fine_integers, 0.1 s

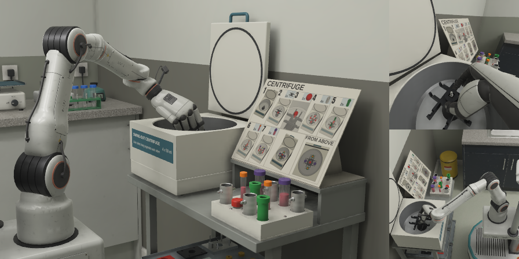R 675 191 172, 53 11 -84, 20 -98 -1, 22, tips 23 36 177, 21 95 178, 9 64 89, -14 61 79, -31 59 72. Base. Camera -341 -1316 531, 55 81 -19, 83 -56 0
67450,19055,17218,-29396,-2867,-8594,2198,2257,3621,17717,2112,9533,17798,908,6365,8934,-1410,6059,7924,-3102,5945,7197,0,0,0

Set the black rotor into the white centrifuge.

67359,19040,17307,-29378,-2831,-8572,2340,2269,3592,17698,2112,9734,17798,907,6374,8936,-1460,6035,7959,-3042,5941,7200,-15,-3,-1
